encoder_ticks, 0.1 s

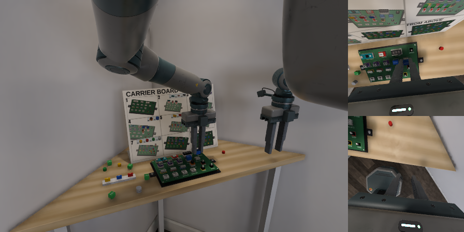R joints 35 52 -61 120 55 -90 59, 444 -287 97, 0 0 -100, 1 -100 0, 40. L joints 71 4 -106 70 -104 68 -107, 602 -52 57, 0 0 -100, 2 -100 0, 19. Torso joints 866. Base. Camera -30 287 449, 89 -33 -32, -35 -94 0
2447,2645,1351,3416,2670,1027,2717,40,2853,2089,844,2849,869,2822,831,19,866,0,0,2048

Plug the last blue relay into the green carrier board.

2447,2646,1351,3416,2670,1028,2717,40,2851,2087,843,2847,867,2820,831,0,866,0,0,2048
